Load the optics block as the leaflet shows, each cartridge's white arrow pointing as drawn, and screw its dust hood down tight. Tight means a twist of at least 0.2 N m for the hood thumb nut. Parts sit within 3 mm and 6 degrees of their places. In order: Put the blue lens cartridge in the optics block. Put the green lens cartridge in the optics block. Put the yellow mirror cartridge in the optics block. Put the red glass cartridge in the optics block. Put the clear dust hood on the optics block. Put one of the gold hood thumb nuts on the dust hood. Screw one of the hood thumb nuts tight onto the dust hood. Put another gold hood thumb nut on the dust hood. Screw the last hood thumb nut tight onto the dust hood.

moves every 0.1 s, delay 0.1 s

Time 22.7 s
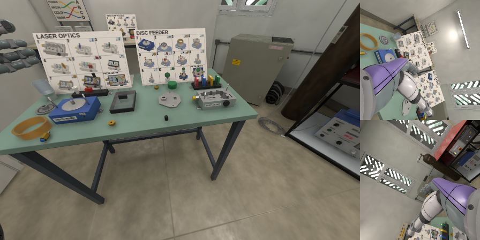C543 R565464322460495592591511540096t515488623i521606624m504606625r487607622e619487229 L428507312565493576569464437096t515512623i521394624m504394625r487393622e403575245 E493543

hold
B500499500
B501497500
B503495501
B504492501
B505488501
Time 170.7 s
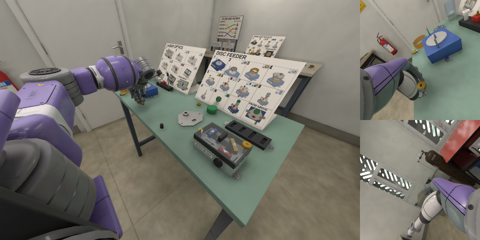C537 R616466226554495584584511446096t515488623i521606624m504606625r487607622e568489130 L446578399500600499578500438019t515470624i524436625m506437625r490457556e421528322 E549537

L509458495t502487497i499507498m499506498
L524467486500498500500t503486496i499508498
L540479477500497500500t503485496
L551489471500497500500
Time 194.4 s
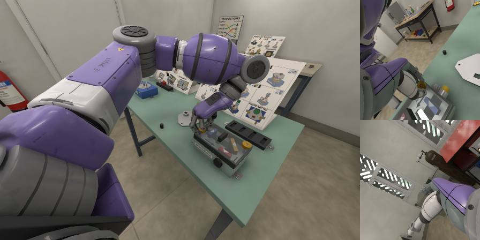C537 R616466226554495584584511446096t515488623i521606624m504606625r487607622e568489130 L522567328501600499597499526018t516470625i524437626m506437625r490457555e476509332 E549537

L499499500501499500500t500498500i500501500m500501500
L499499500501498500500t500501500i500499500m500499500
L500500500500495500500t500501500i500498500m500498500
L500500500500484500500t500501500i500498500m500498500
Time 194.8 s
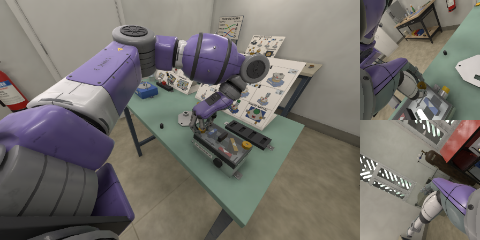C537 R616466226554495584584511446096t515488623i521606624m504606625r487607622e568489130 L521567328501600500596499528022t516472625i524436626m506436625r490457555e475509332 E549537

L500500500500471500500t500502500i500497500m500497500
L500500501499458500500t500506500i500494500m500494500r500501503e486503502
L500500501499450500500t499505499m500495500r500502506
L499500501500447500500i500497500r500502508
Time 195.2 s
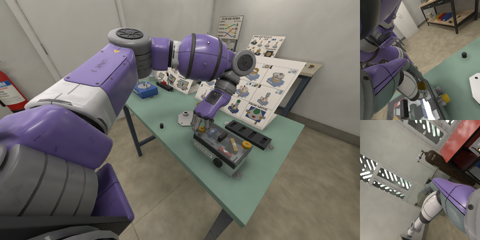C537 R616466226554495584584511446096t515488623i521606624m504606625r487607622e568489130 L521567328500600500570500571030t516476625i524431626m506431625r490458557e472510333 E549537

L499500500500446500500t499500500e463504501
L500500500500445499500r500500504
L500499500500445499500r500500503
L499500500499445499500
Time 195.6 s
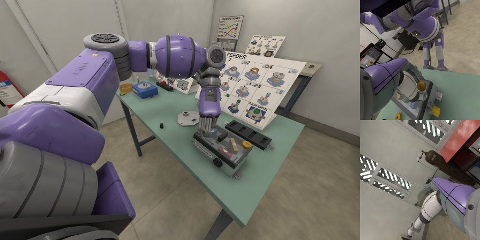C537 R616466226554495584584511446096t515488623i521606624m504606625r487607622e568489130 L521567328500600501495499600034t515477625i524429626m506429625r490460564e457512333 E549537

L499500500499445499500
L500500500500446499500
L500499500500446499500
L500499500500447499500
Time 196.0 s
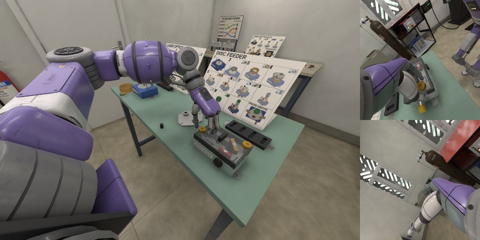C537 R616466226554495584584511446096t515488623i521606624m504606625r487607622e568489130 L521567329499600500423499563033t515477625i524429626m506429625r490460566e437519329 E549537

L500500499500450499500
L500500499500450499500
L500499499500452500500
L500499500500453500500
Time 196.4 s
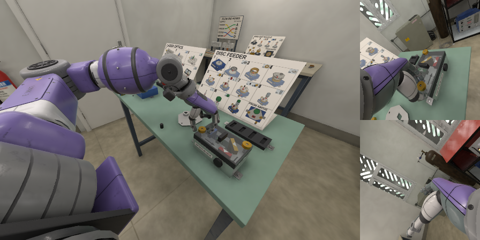C537 R616466226554495584584511446096t515488623i521606624m504606625r487607622e568489130 L521567328500600500400500493033t515477625i524429626m506429625r490460566e424525323 E549537

L500500500501452500500
L501500500501451500500
L501500500500448500500e537487518
L501500500500446500500
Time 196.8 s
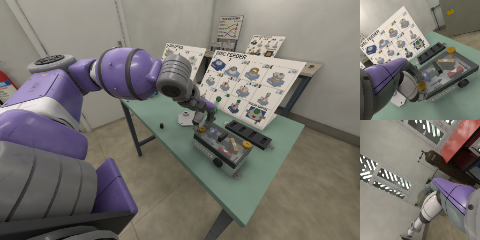C537 R616466226554495584584511446096t515488623i521606624m504606625r487607622e568489130 L521567329500600500431500428033t515477625i524429626m506429625r490460566e428522326 E549537

L501501499500444500500e559477518
L501500500500445501500
L500500500500444502500e561478507
L500500499500445502500e554473500
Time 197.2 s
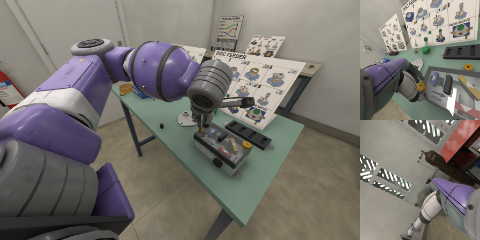C537 R616466226555495584584511446096t515488623i521606624m504606625r487607622e568489130 L521567328502600499506499400033t515477625i524429626m506429625r490460566e450515333 E549537

L500499499500445502500e548471494
L499499500500448502500e536477493
L499499500500456501500e526487494
L500500500500468501500e517493496
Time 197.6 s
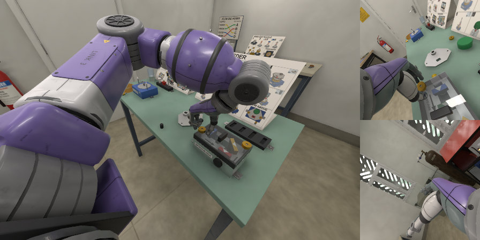C537 R616466226554495584584511446096t515488623i521606624m504606625r487607622e568489130 L521567328501600500576499435033t515477625i524429626m506429625r490460566e470505332 E549537

L500500500500484501500
L500500500500495500500
hold
hold
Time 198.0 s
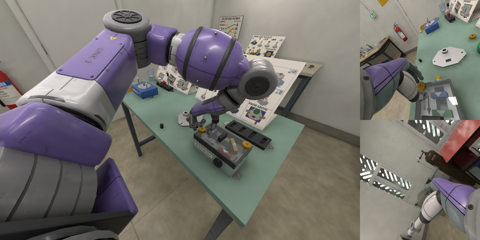C537 R616466226554495584584511446096t515488623i521606624m504606625r487607622e568489130 L521567328501600500588500453033t515477625i524429626m506429625r490460566e474503331 E549537

Lt500495500i500505500m500504500
L500500499500501501500t500494500i500506500m500505500
L500500499500502501500t500494500i500506500m500505500
L500500500499502501500t500494500i500507500m500505500
L500500500499503500500t500500499i500506500m500505500
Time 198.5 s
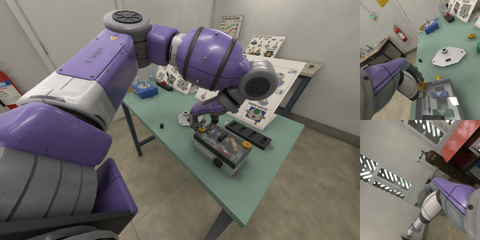C537 R616466226554495584584511446096t515488623i521606624m504606625r487607622e568489130 L521567328500600500587500452024t515472625i524435626m506434625r490460566e474503331 E549537

L500500500500504500500i500501499m500505500
L500500500500506500500t500493498i499504498m500502499
L501500500500510500500t500485497i499507498m500503498r500500498
L501500500500519499500t501483496i499508498m500504497r500500497
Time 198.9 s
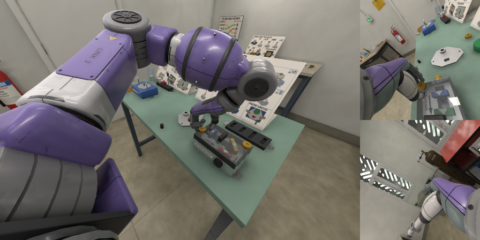C537 R616466226554495584584511446096t515488623i521606624m504606625r487607622e568489130 L521567328499600499584500446021t516473624i524436626m506437626r490460566e474503331 E549537

L500500500500530499500t501485497e485497500
L500500500500542500500m500506498r500500497
L500500500500550500500t502486496i498508498r500500497
L500500500500554499500t502484495i498509497m499507497
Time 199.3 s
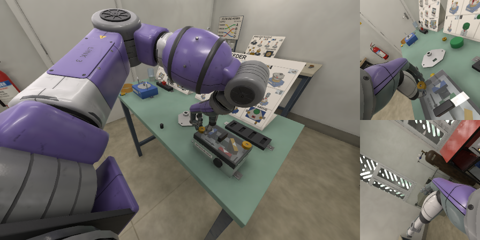C537 R616466226554495584584511446096t515488623i521606624m504606625r487607622e568489130 L521567328500600500553500415019t515470625i524437626m507436625r490460563e467502331 E549537

L500501500500555499500t502483495i498510497m499508497r500500497e444528501
L500501500500555500500t502482494e440541498
L500500500500555500500t503482494i498511497m500508497r500499497
L499500500500554500500
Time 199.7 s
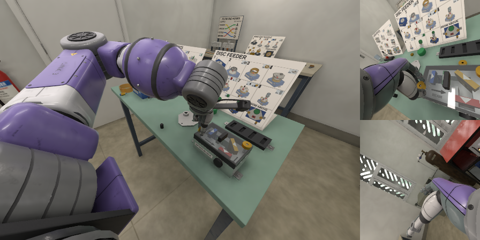C537 R616466226554495584584511446096t515488623i521606624m504606625r487607622e568489130 L522567328500600499473499404018t514470625i524437626m506436625r490459559e444514331 E549537

L499500500500554500500
L500500500499552500500r500499499
L500500500499549499500
L500500500499548499500
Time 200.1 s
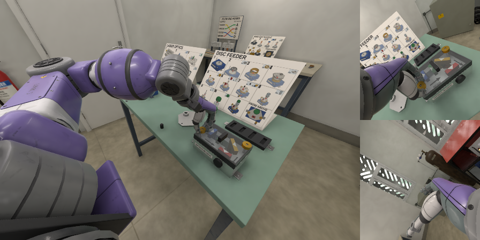C537 R616466226554495584584511446096t515488623i521606624m504606625r487607622e568489130 L521567328499600500412499452018t515470624i524437626m506436625r490458557e425524324 E549537

L500500500500548500500r500499499
L500500500500549500500
L500500500499551500500
L500500500499554500500e533488515
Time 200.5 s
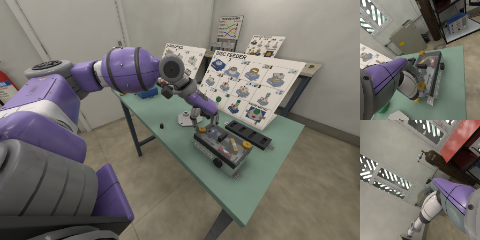C537 R616466226554495584584511446096t515488623i521606624m504606625r487607622e568489130 L521568328499600500403499522018t515470624i524437626m506437625r490457556e426525325 E549537

L500500500500554500500
L500500499500555499500e546489515
L500500499500556500500
L500500500501555500500e549490509
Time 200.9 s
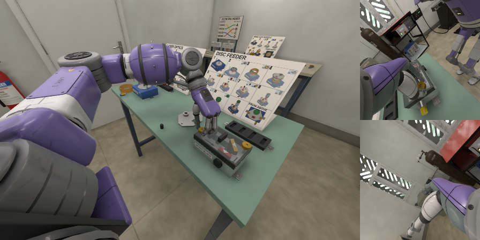C537 R616466226554495584584511446096t515488623i521606624m504606625r487607622e568489130 L521568329500600500441500581019t516470625i524437626m506437625r490457556e442521332 E549537

L500500499500555500500t498482494
L500499499500554500500e544489502
L500500500501545501500t494482494m500505498
L500500500501532501500t492482494
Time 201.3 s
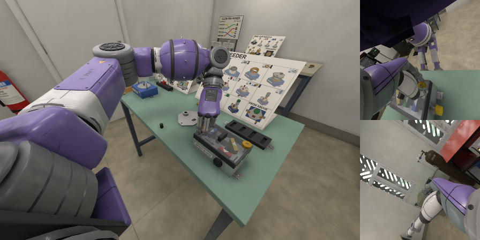C537 R616465226554495584584511446096t515488623i521606624m504606625r487607622e568488130 L521567328500600499530501595017t521470624i523437626m505439624r490457556e462516334 E549537

L501500500501517500500
Lt489484495i499509497
L501500499
Lt487484495m501506498
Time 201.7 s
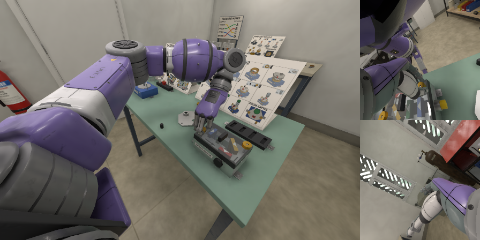C537 R616466226554495584584511446096t515488623i521606624m504606625r487607622e568489130 L521567328499600499557501582016t522468624i523438626m505438625r490457556e468516334 E549537

Lt493490497i499506498m501504498
L502499499t498497500i500501500m500501500
L502499499500499499500t500501500i500499500m499500500
L501499499500497499500i500499500m499499500
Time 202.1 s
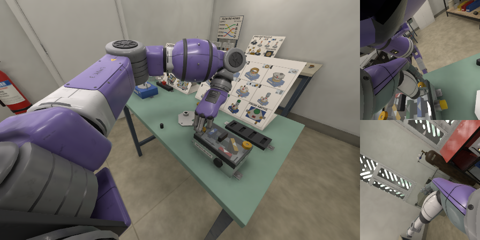C537 R616466226554495584584511446096t515488623i521606624m504606625r487607622e568489130 L521567328499600500557501582017t523469625i524438626m506437625r490457556e468516334 E549537

L501500500500493500500t499502500i499498500m500498500
L500500500501485500500t499502500i499498500m500497500
L500500500501477500500t497506499i500492499m500493500r500501502e483500500
L500500500500474500500t494507499m501494500r500502506
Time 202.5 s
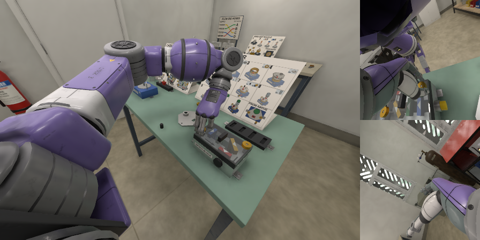C537 R616466226554495584584511446096t515488623i521606624m504606625r487607622e568489130 L521567328499600500547501588022t523472625i523435626m505435625r490457556e466516335 E549537

L500500500500477500500t494505499r500503507
L500500500500487500500t495502500i500499500r500502506
L500500500r500501504
Lr500500503
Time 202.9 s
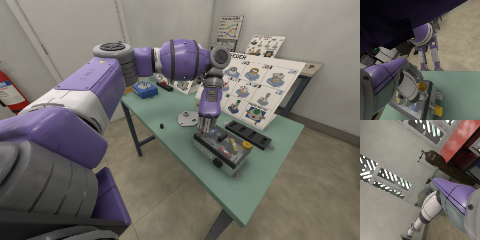C537 R616466226554495584584511446096t515488623i521606624m504606625r487607622e568489130 L521567328499600500517500598034t517478624i524428625m506429625r490460563e460517334 E549537

hold
Lt499496500i500503500m500503500
L499501501t499495500i500504500m500504500
L499502501500501499500i500504500m500504500
